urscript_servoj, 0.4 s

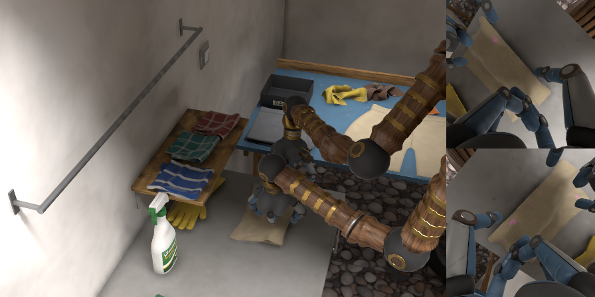R joints -56 48 109 101 -37 -95 -55, 555 -239 981, 0 25 -97, 100 0 0, 109, tips 0 -65 179, -25 0 113, 0 64 179, 14 0 153. L joints -49 9 27 93 14 -93 25, 549 -84 982, 0 -34 -94, -100 0 0, 90, tips 0 54 179, -25 0 113, 0 -55 179, 16 0 149. Torso joints 666. Base. Camera 279 1205 2206, 27 -76 -59, -95 -32 -1
servoj([-0.9812, 0.8385, 1.9079, 1.7593, -0.6386, -1.6589, -0.9544]) # right
rq_move(112) # right
set_thumb([0.000, -0.065, 0.179]) # right
set_index([-0.025, 0.000, 0.113]) # right
set_middle([0.000, 0.064, 0.179]) # right
set_ring([0.014, 0.000, 0.153]) # right
servoj([-0.8627, 0.1591, 0.4626, 1.6300, 0.2462, -1.6297, 0.4279]) # left
rq_move(138) # left
set_thumb([0.000, 0.054, 0.179]) # left
set_index([-0.025, 0.000, 0.113]) # left
set_middle([0.000, -0.055, 0.179]) # left
set_ring([0.016, 0.000, 0.149]) # left
set_torso([0.666])
set_base([0.000, 0.000, 0.0000])

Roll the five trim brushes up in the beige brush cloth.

servoj([-0.9773, 0.8388, 1.9229, 1.7377, -0.6363, -1.6325, -0.9570]) # right
set_index([-0.026, 0.000, 0.114]) # right
set_ring([0.016, 0.000, 0.152]) # right
servoj([-0.8629, 0.1552, 0.4603, 1.6108, 0.2475, -1.6059, 0.4246]) # left
set_thumb([0.000, 0.055, 0.179]) # left
set_index([-0.026, 0.000, 0.113]) # left
set_middle([0.000, -0.054, 0.179]) # left
set_ring([0.018, 0.000, 0.147]) # left
